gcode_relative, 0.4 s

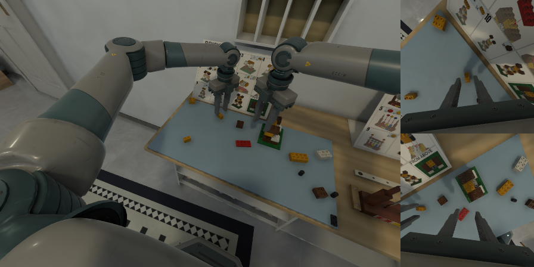R 626 15 129, 0 0 -100, -60 -80 0, 48. L 712 206 57, 0 0 -100, 85 -52 0, 38. Camera 127 35 574, 59 29 -75, 43 -90 0

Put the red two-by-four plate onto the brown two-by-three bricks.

T1 G91 G1 X-18.4 Y27.2 Z-64.9 A-0.4 B-0.2 C-19.7 S48.4
T2 G91 G1 X0.1 Y0.3 Z-0.2
